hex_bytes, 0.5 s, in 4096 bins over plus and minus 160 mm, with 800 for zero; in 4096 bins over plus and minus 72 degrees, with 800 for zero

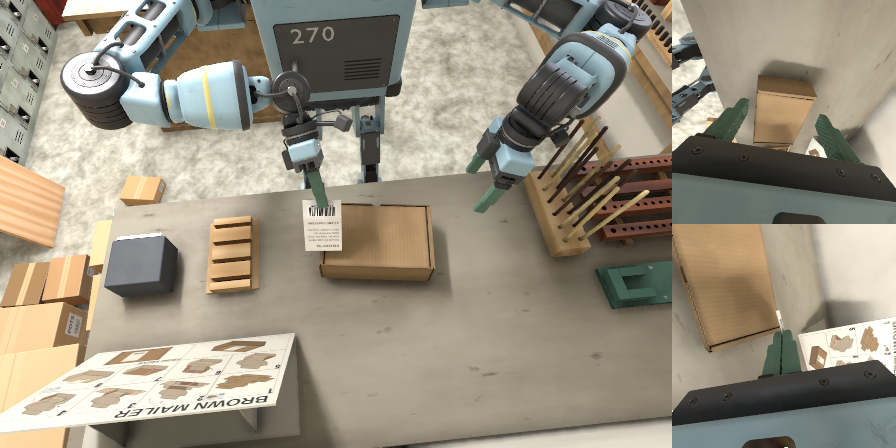R -50 647 391, 25 69 -68, 0 -70 -71, 0. L 247 625 404, -27 95 -14, -5 -16 -99, 90. Base. Camera 840, -3 89 46, 100 4 0

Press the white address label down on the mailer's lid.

B9375B8DC6C87D07CFFFF5489B6B0388680B7C4D75800800800
